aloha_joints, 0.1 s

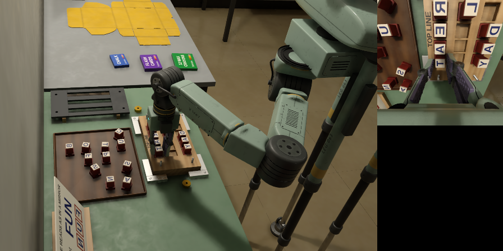R joints -64 92 83 125 85 95 29, 617 9 59, 0 0 -100, -100 1 0, 28. Torso joints 621. Base. Camera 881 838 879, -30 -71 -63, -95 28 14
[-1.117, 1.601, 1.454, 2.188, 1.480, 1.649, 0.507, 0.23, 0.621, 0.000, 0.000, 0.000]

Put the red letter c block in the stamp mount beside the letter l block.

[-1.117, 1.605, 1.448, 2.187, 1.473, 1.652, 0.507, 0.29, 0.621, 0.000, 0.000, 0.000]
